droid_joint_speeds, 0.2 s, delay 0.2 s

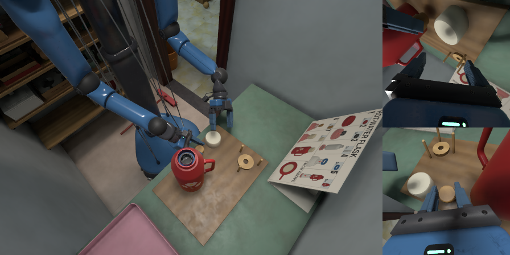R joints -23 -9 81 24 -23 150, 475 -8 80, 64 45 -62, 58 -82 0, 40. L joints 6 -14 92 50 -47 -33, 475 131 121, 63 -50 -60, 22 85 -47, 94. Torso joints 830. Base. Camera 741 -228 867, -41 29 -86, 65 75 -6

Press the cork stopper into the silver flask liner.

[0.21, -0.44, 0.96, 0.05, -0.58, -0.06, 0.67, -0.08, -0.01, 0.10, -0.11, -0.14, 1.80, 0.00, 0.000, 0.000, 0.000, 0.00]
